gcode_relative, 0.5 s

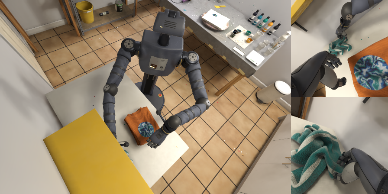R 813 -195 33, 17 0 -99, 99 3 17, 28, tips 15 25 125, 21 68 125, 4 68 125, -12 69 122, -28 71 109. L 630 48 157, 0 0 -100, -76 64 0, 42, tips 15 -18 124, 21 -75 125, 4 -75 125, -13 -75 122, -28 -78 109. Base. Camera 797 -97 1040, -46 6 -89, -14 98 13

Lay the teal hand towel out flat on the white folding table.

T1 G91 G1 X0.6 Y0.7 Z-12.8 A0.0 B0.0 C0.0 S28.6
T2 G91 G1 X0.0 Y0.0 Z0.0 A0.0 B0.0 C0.0 S41.8
